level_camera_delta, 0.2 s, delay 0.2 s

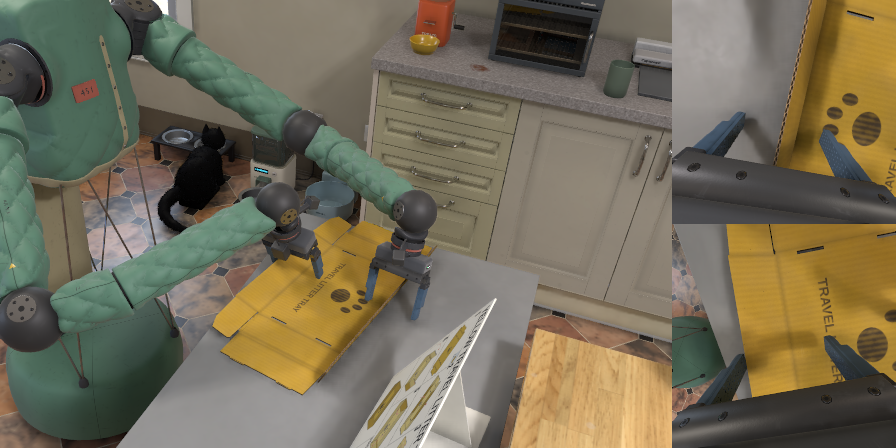R -27 981 1265, 19 94 29, 88 -3 -48, 102. L 179 991 1159, -14 95 -28, -85 2 52, 99. Camera 1010, 3 57 82, 100 -6 0

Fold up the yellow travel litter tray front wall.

R538461476508499495498 L499512500498500497501
